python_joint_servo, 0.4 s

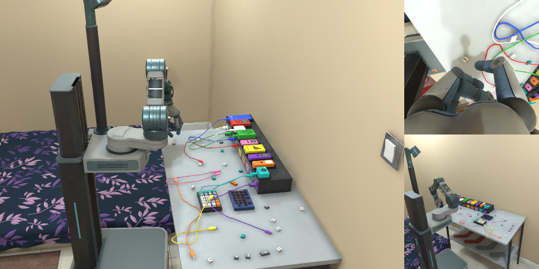R joints 16 -107 46 90 23 58 123, 299 320 69, 20 -27 -94, 60 -73 33, 0, tips 0 21 128, 22 0 157, 0 -19 95, -22 0 158. Torso joints 581. Base. Camera 322 -1707 1115, 6 89 -46, 100 -6 2
arm.servo_j([0.288, -1.865, 0.799, 1.562, 0.399, 1.019, 2.147])
arm.gripper.move(0.000)
arm.move_thumb(0.000, 0.021, 0.128)
arm.move_index(0.022, 0.000, 0.157)
arm.move_middle(0.000, -0.019, 0.095)
arm.move_ring(-0.022, 0.000, 0.158)
torso.move(0.581)
base.move(0.000, 0.000, 0.000)

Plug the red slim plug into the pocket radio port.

arm.servo_j([0.335, -1.892, 0.685, 1.726, 0.434, 0.831, 1.710])
arm.move_thumb(0.000, 0.027, 0.122)
arm.move_middle(0.000, -0.023, 0.098)
